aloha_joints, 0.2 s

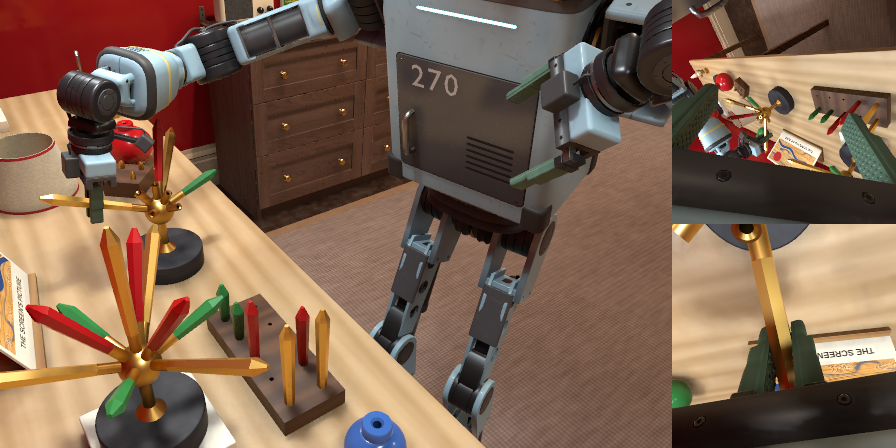R joints 67 49 -51 76 60 -88 34, 558 -424 156, 16 -4 -99, 26 97 0, 14. L joints 78 73 -45 134 -51 76 -162, 277 187 400, -14 -69 -71, 64 48 -59, 110. Torso joints 501. Base. Camera 921 436 697, -64 -54 -55, -66 75 2
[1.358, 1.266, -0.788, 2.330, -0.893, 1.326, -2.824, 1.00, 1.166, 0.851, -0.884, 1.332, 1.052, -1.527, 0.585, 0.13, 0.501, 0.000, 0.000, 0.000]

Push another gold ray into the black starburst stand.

[1.361, 1.270, -0.784, 2.335, -0.890, 1.325, -2.823, 1.00, 1.166, 0.849, -0.886, 1.330, 1.056, -1.535, 0.584, 0.00, 0.501, 0.000, 0.000, 0.000]
